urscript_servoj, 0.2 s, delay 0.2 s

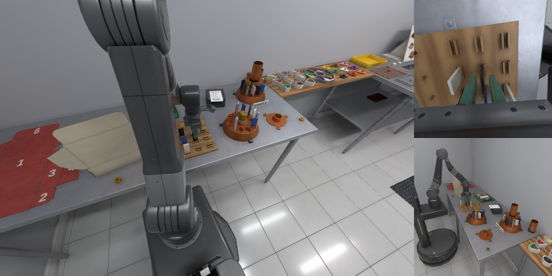R joints 22 27 107 0 46 77, 386 -201 72, 0 0 -100, -99 15 0, 22. Torso joints 418. Base. Head -26 49. Camera -99 -35 636, 58 -28 -76, -43 -90 0
servoj([0.3808, 0.4784, 1.8656, -0.0021, 0.7996, 1.3376])
rq_move(204)
set_torso([0.418])
set_base([0.000, 0.000, 0.0000])
set_head([-0.4495, 0.8632])

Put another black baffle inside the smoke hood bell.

servoj([0.3792, 0.4876, 1.8701, -0.0018, 0.7851, 1.3386])
rq_move(241)
